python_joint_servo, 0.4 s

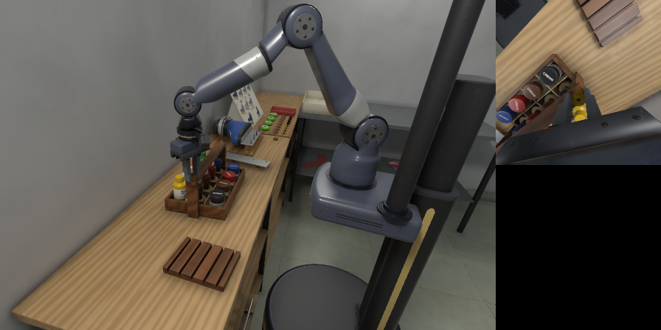R joints -30 47 72 0 61 -136, 515 259 156, -1 0 -100, 25 97 0, 24. Torso joints 544. Base. Camera 121 884 564, 29 -84 -45, -93 -35 5
arm.servo_j([-0.517, 0.816, 1.264, 0.002, 1.065, -2.371])
arm.gripper.move(0.024)
torso.move(0.544)
base.move(0.000, 0.000, 0.000)

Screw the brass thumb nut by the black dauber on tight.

arm.servo_j([-0.516, 0.817, 1.263, 0.005, 1.064, -1.517])
arm.gripper.move(0.000)
